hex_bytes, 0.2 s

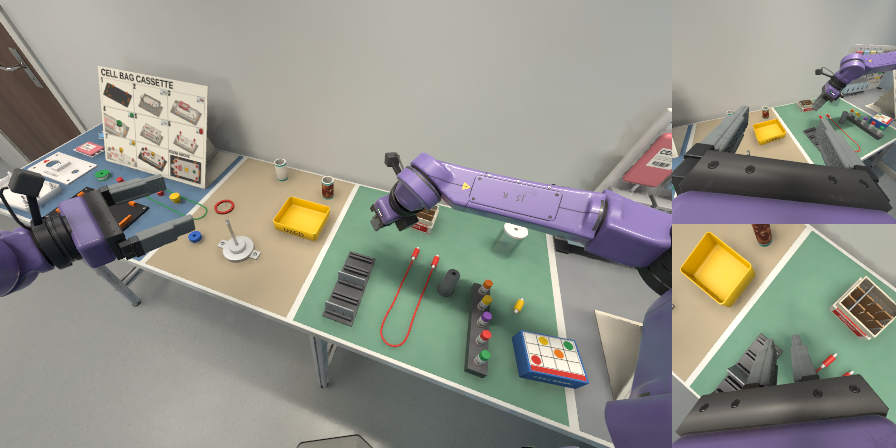R 106 500 452, -20 90 39, 88 -1 47, 23. L -260 321 328, 72 16 67, 66 13 -74, 94. Base. Camera 624, 0 75 66, 100 0 0

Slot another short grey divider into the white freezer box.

7255868419797F44E0C12800800800800800800000800800800
